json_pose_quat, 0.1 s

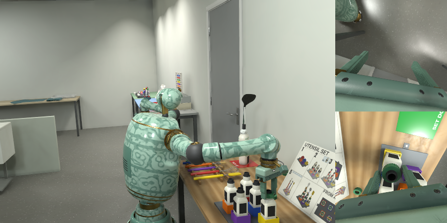R 316 -688 947, 1 0 -100, -97 -25 -1, 53. L 196 676 964, 0 0 -100, 0 100 0, 110. Base. Camera -457 -1651 1502, 34 93 -16, 94 -35 -5
{"right": {"position": [0.316, -0.688, 0.947], "rotation": [0.002, -0.791, 0.612, -0.004], "gripper": 0.053}, "left": {"position": [0.196, 0.676, 0.964], "rotation": [0.002, 0.000, -1.000, -0.001], "gripper": 0.110}, "base": [0.000, 0.000, 0.000]}

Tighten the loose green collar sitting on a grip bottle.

{"right": {"position": [0.315, -0.687, 0.947], "rotation": [0.002, -0.917, 0.398, -0.003]}, "left": {"position": [0.196, 0.677, 0.965]}}
